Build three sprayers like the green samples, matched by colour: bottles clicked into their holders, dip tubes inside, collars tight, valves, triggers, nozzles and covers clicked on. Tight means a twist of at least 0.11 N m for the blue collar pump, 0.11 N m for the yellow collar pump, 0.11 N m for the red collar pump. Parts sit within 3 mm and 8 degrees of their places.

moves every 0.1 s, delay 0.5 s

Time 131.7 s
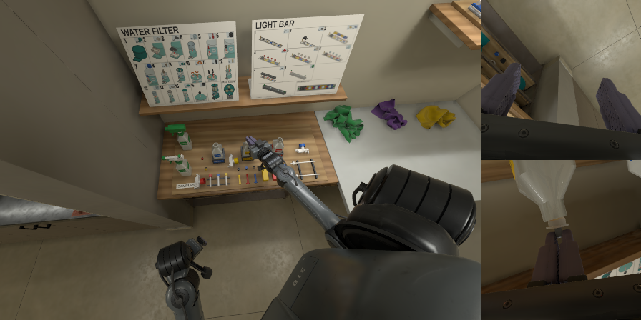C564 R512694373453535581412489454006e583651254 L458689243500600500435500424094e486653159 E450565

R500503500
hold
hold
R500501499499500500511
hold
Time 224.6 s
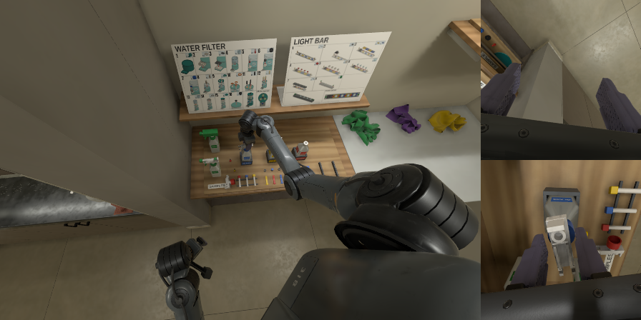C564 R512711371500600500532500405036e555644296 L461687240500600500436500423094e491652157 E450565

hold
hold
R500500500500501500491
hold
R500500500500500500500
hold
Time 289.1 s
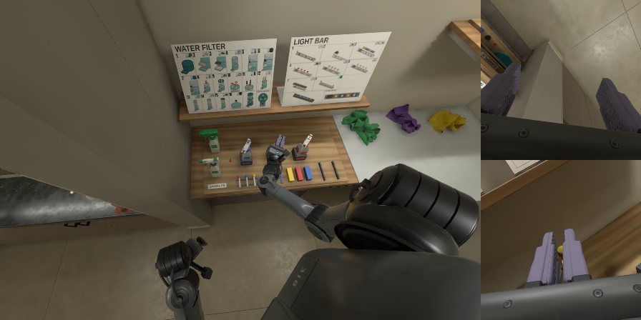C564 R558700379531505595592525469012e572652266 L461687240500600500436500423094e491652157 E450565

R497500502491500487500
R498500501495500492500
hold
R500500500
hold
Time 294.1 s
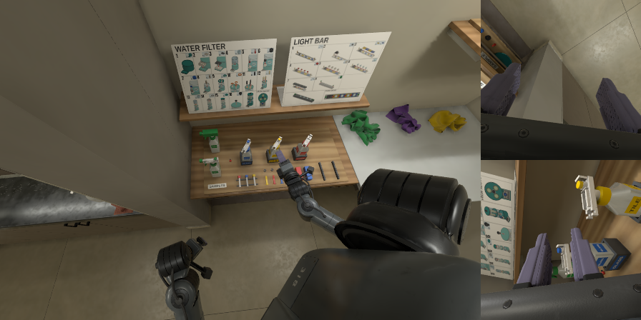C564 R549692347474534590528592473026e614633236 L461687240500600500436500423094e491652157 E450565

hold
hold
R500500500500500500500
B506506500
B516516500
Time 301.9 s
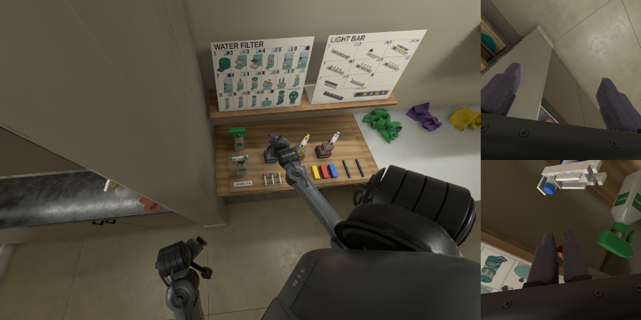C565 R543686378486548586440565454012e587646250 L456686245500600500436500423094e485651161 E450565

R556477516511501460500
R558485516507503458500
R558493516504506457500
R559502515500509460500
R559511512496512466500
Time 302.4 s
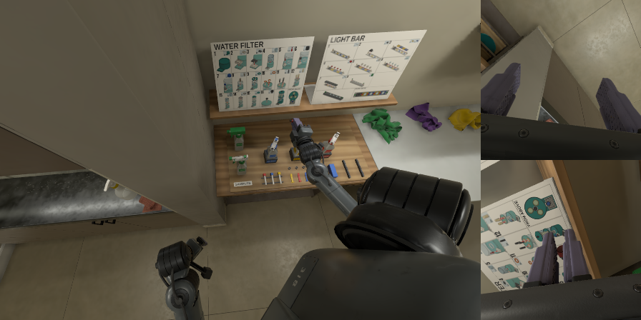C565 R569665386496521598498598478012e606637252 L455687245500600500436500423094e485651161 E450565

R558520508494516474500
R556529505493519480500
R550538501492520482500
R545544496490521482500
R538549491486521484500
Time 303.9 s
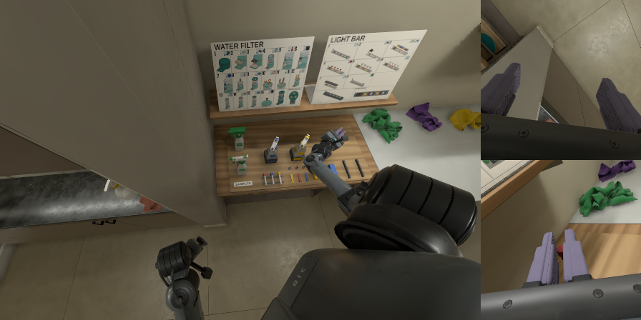C565 R635696391572518567563525426012e593644282 L456687245500600500436500423094e485651161 E450565

R500509499
R501506499
R502502499499500499500
R500500500496500494500
R498500501492500488500
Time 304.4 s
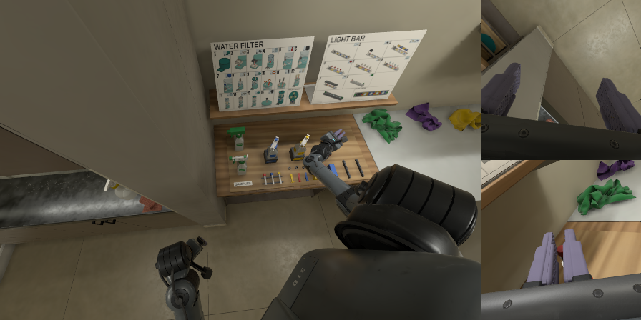C565 R635699390572518567563525426012e592644283 L455687245500600500436500423094e485651161 E450565

R497501502490500486500
R497500502491500487500
R498500501494500492500
hold
hold
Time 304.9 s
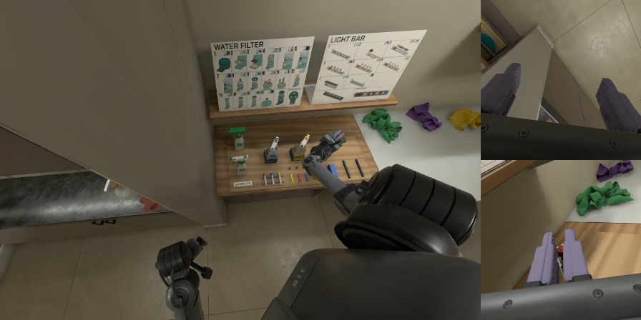C565 R635700390573515566565515425012e589644286 L456687245500600500436500423094e485651161 E450565

hold
R500502500
R500504500
hold
R500502500
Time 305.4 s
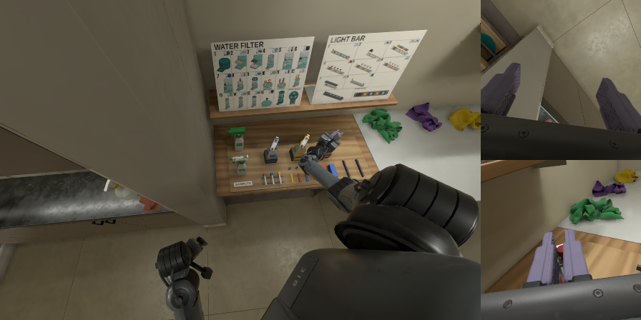C565 R634701391575512565566500424012e587644290 L456687245500600500436500423094e485651161 E450565

R500501500
hold
hold
R499504499499500501500
R498508499498500501500
R497511498
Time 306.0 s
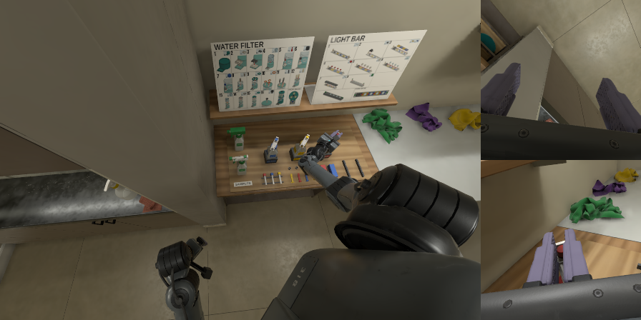C565 R634702391575512565566500424012e586644291 L456687245500600500436500423094e485651161 E450565

R497513497497499502500
R497514496
hold
hold
R498510497497500502500
R499506498498500502500
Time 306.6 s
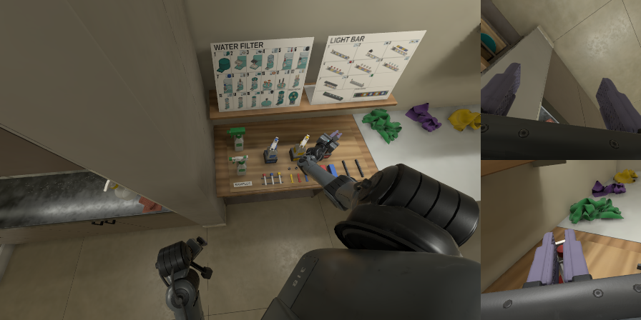C565 R634702391575512565565499424012e584644292 L456687245500600500436500423094e485651161 E450565

R499502499500500502500
R500499500500500501500
R500498500500500500500
hold
hold
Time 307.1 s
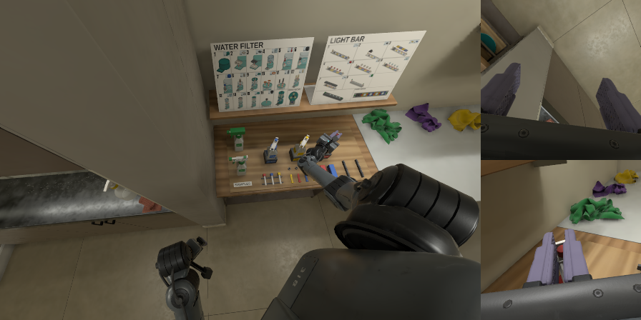C565 R634702391575512565566499424012e585644291 L456687245500600500436500423094e485651161 E450565

R500498500500501500511
hold
hold
hold
hold
hold
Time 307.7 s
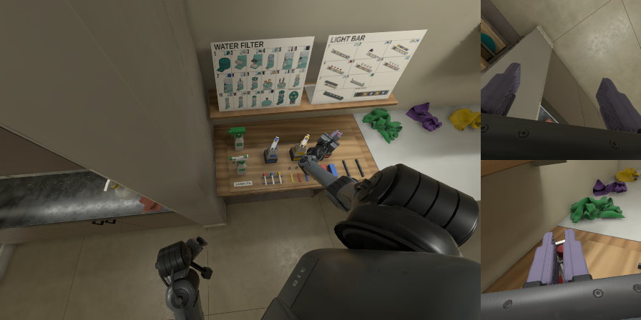C565 R634702391575512565565500424012e586644291 L456686245500600500436500423094e485651161 E450565

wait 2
R492495492501500501500
R484491483503499504500
R484494474509498515500
R487496469516497527500
R488500467519498534500
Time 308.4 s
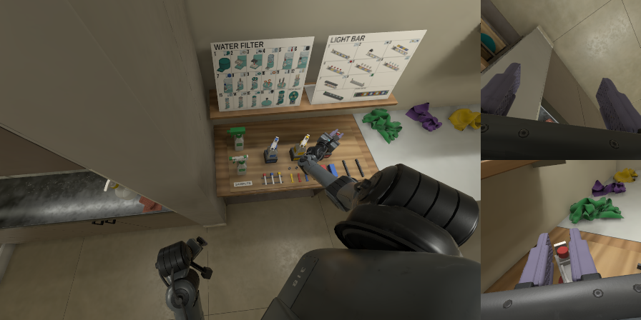C565 R634702391575512565565500424023e585644291 L456687245500600500436500423094e485651161 E450565

R485507467520499538500
R481513470519501540500
R479519472517503540500e495496455
R477524475515505541500
R475528477513506541500
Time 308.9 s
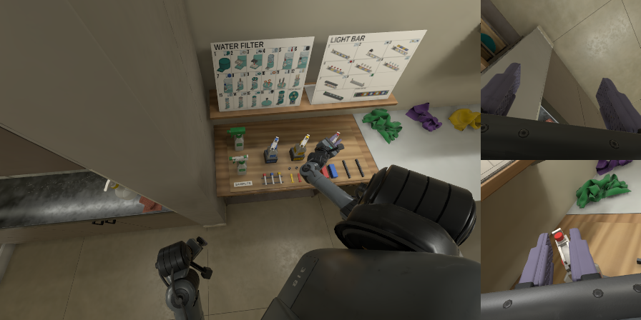C565 R626699377567524571560539430023e597644267 L456687245500600500436500423094e485651161 E450565

R475530479512508541500
R474533480510509542500
R473536481507510543500
R473536483504512543500
R473535485502513542500
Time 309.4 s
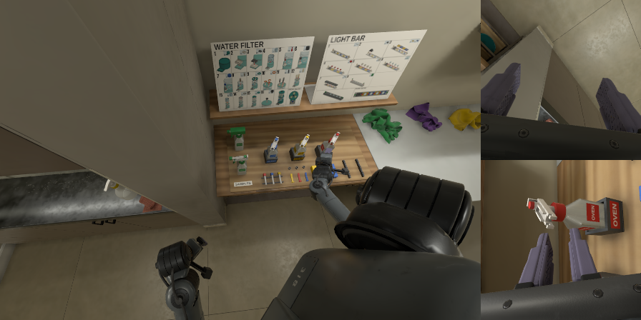C565 R614710362545545577504585448023e595642244 L456687245500600500436500423094e485651161 E450565

R474535486500514541500
R476533486498516541500
R478530487496516540500
R482524489495514534500
R487517493495511525500
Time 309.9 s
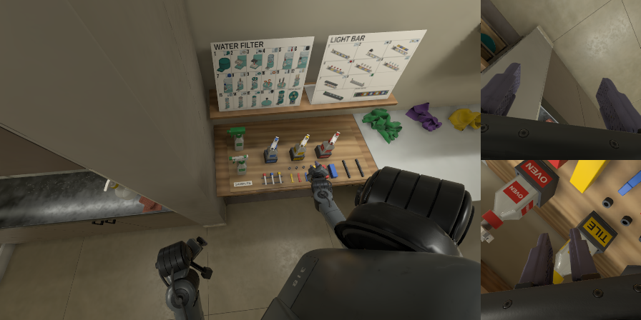C565 R600729352519561577431564466023e587642237 L455687245500600500436500423094e485651161 E450565

R493509496497506514500
R497502499
hold
hold
hold
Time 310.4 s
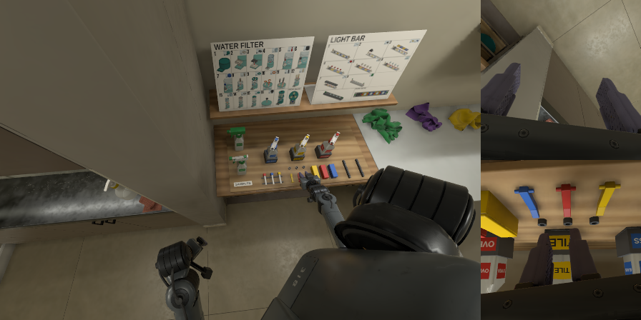C565 R589744346495570571401504489023e582645240 L456687245500600500436500423094e485651161 E450565

hold
R501500500
hold
R501500500
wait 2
R500510505500501500500
R500519509500502500500
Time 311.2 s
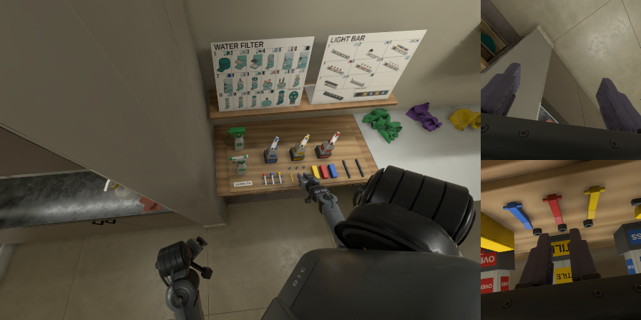C565 R588744345493571570400500490023e582645240 L456687245500600500436500423094e485651161 E450565

R499519509
R499515505
R500508502
hold
R500501500
R500501500500500500477
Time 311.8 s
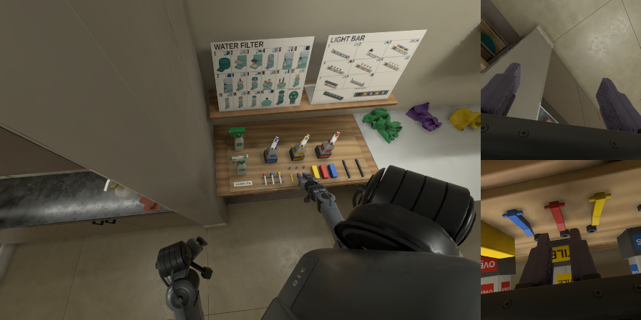C565 R588749348494571571400500492023e581647247 L455687245500600500436500423094e485651161 E450565

hold
hold
hold
hold
hold
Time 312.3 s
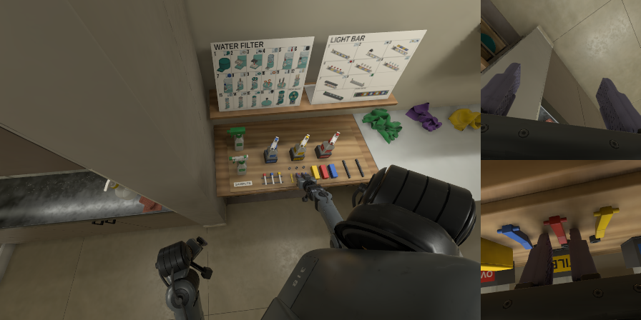C565 R588753349494571571400500492023e581648250 L456687245500600500436500423094e485651161 E450565

hold
hold
R500489500
R502478501501499497500
R510472505506495487500
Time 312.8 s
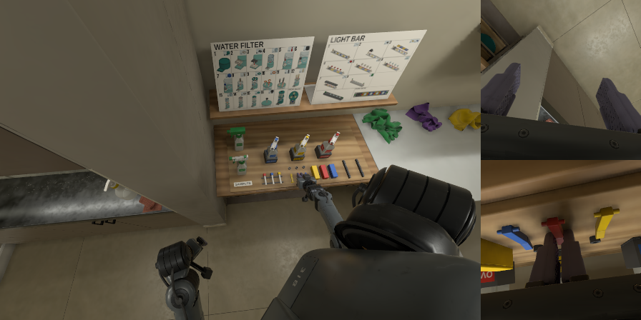C565 R588753349494571571400500492009e581648250 L456687245500600500436500423094e485651161 E450565

R516471511511491477500
R518470513512488468500e501497489
R516470512510487462500
R512471509506489458500
R509472508501490456500
R506475507495491457500
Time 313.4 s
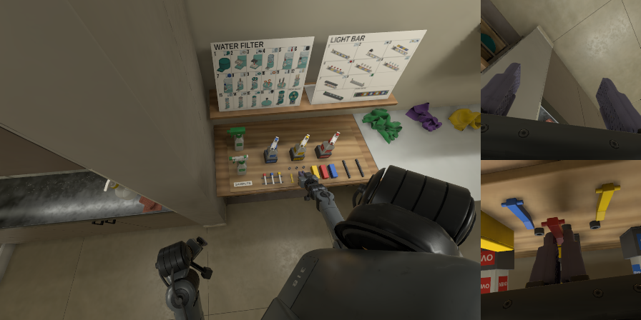C565 R591743350500567574402514487009e582646243 L456687245500600500436500423094e485651161 E450565

R505478506490492457500
R504481506485493458500
R505484506481493460500
R508486508476491463500
R511489510472488466500e511502520
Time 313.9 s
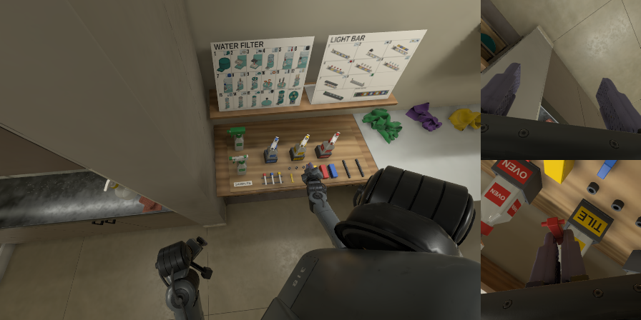C565 R598727356525549583443577471009e583645240 L455686245500600500436500423094e485651161 E450565

R516492514469485470500
R521495516467482474500
R528498519466481478500
R532501520466482482500
R529501518471485486500
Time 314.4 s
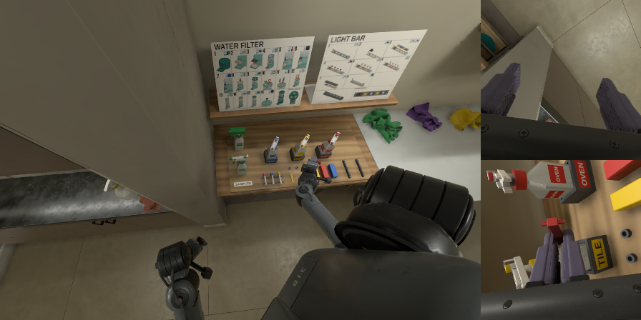C565 R601718360548549572514577438009e586646248 L456686245500600500436500423094e485651161 E450565

R523501513479489491500
R513501506488495496500
hold
R500500500500500500500
hold
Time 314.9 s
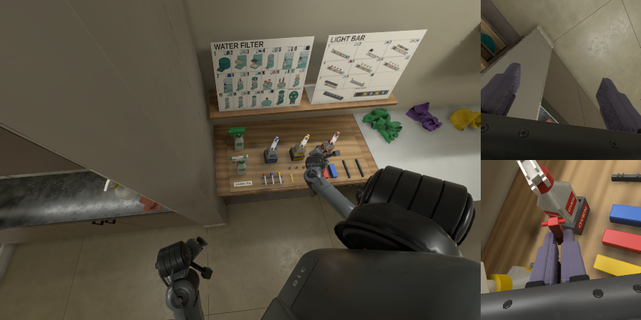C565 R615716370552566553561515422009e602641264 L456686245500600500436500423094e485651161 E450565

hold
R502502503
R504503507500500501500
R505502508
R504501507
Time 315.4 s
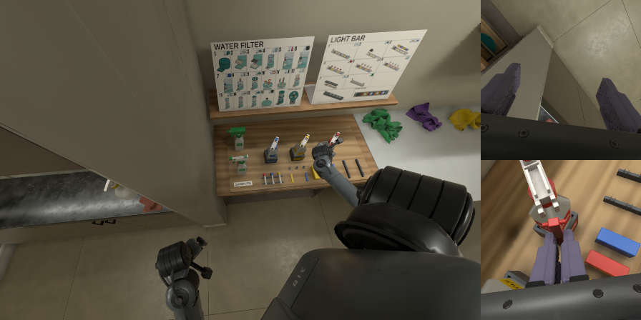C565 R620717372553571547567500425009e605640267 L456686245500600500436500423094e485651161 E450565

R502501504
R500500503501499500500
R501500502500494500500
R502500501500488500500e508496488
R502500500500485500500
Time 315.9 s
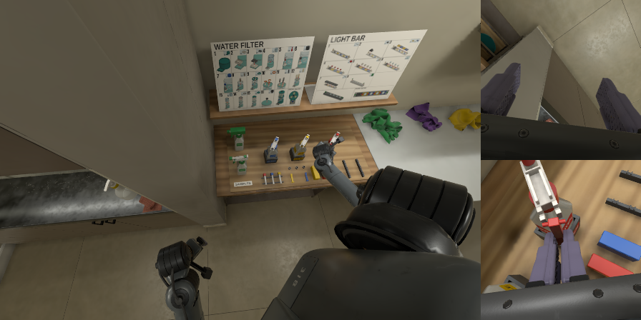C565 R622717375552571547567500425009e604640269 L456686245500600500436500423094e485651161 E450565

R502500500500486500500
R503500503500492500500
R503500505500497500500
R502503503
R501506501
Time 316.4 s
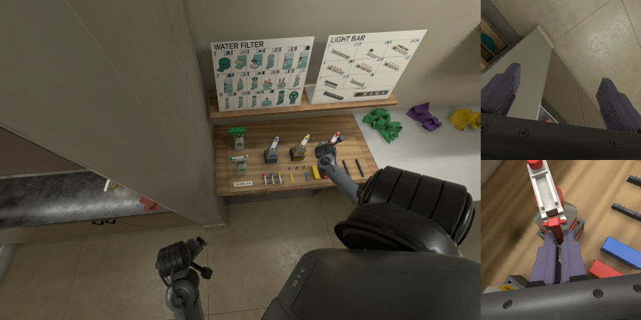C565 R623718376546571553575500434009e607638266 L456686245500600500436500423094e485651161 E450565

R500505500
hold
hold
hold
hold
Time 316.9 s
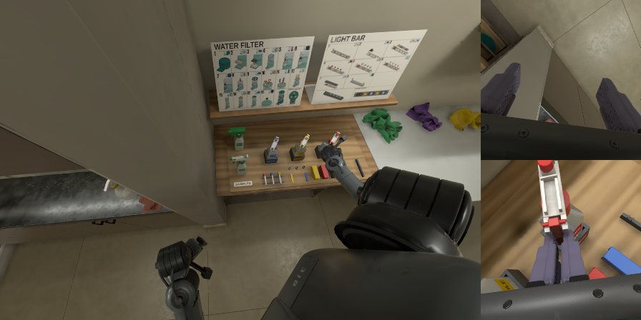C565 R627722374541571557582500442009e612641264 L459690242500600500436500423094e488655158 E450565

R499501499
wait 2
R499507497499500501500
R499512495498500501500
R499517492496499501500
R498521491494499501500
R498522490
hold
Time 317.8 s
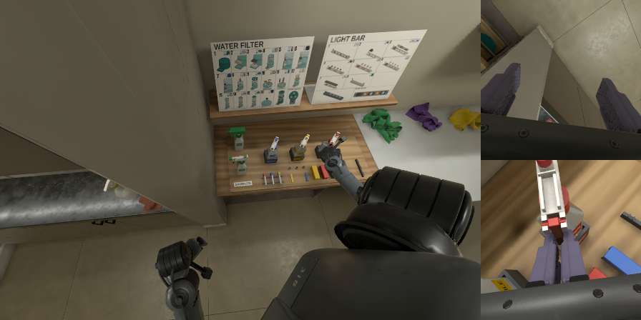C565 R627723374541571558581501442009e611641264 L459690242500600500436500423094e488655158 E450565

hold
R498516492495500502500
R499510495496500502500
R499504497498500501500e497501501
R499500499500500501500
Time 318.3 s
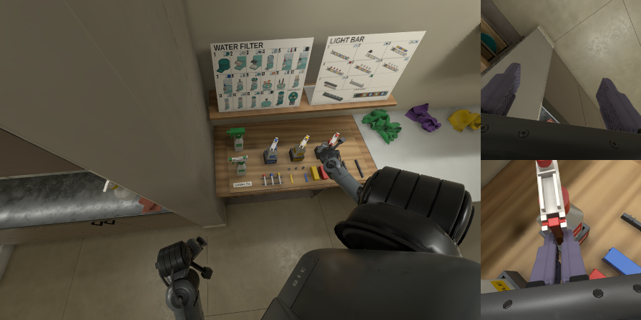C564 R624720377541570559582500442009e608637266 L456687245500600500436500423094e485651161 E450565

R499499500
hold
hold
R500499500500501500511
hold
R499499500501500500500
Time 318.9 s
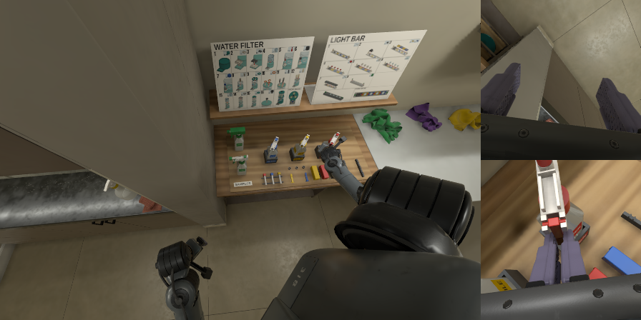C565 R624720377540571558582500442009e608637266 L456686245500600500436500423094e485651161 E450565

hold
hold
hold
hold
hold
R496489494
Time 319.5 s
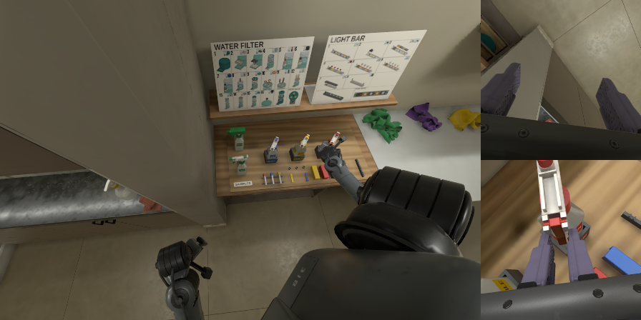C565 R624719377540571558582501442020e608637266 L456687245500600500436500423094e485651161 E450565

R492477487500501499504
R493470480503503494500
R494468477507508490500e507494486
R494471472514516494500e494503488
R493477468523524501500
R491487469529527510500
R488495473533527517500
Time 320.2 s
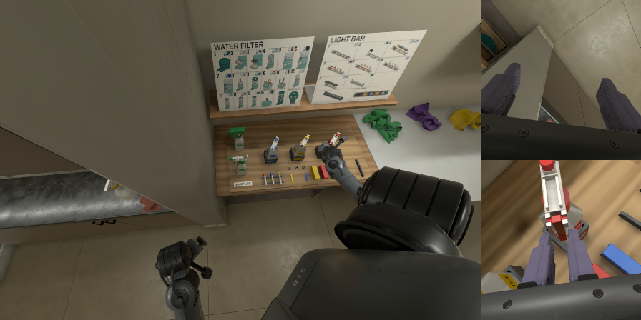C565 R622713373542570558581500441020e612635260 L456687245500600500436500423094e485651161 E450565

R486503476534525523500
R483510478534522528500
R481517481532519531500
R479522484529516534500
R476527488526514536500
